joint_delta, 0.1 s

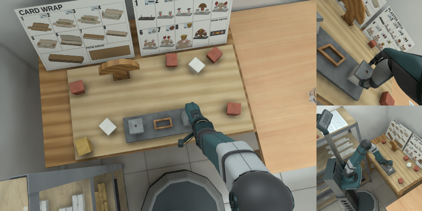R joints -27 37 128 -22 -6, 481 228 111, 4 -5 -100, 85 53 1, 35, tips 14 11 124, 14 77 125, 6 45 63. Torso joints 738. Base. Camera 270 297 1087, 21 7 -98, 35 -94 1

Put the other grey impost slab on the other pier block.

R500501500499500503t500497500i499503500m500500500
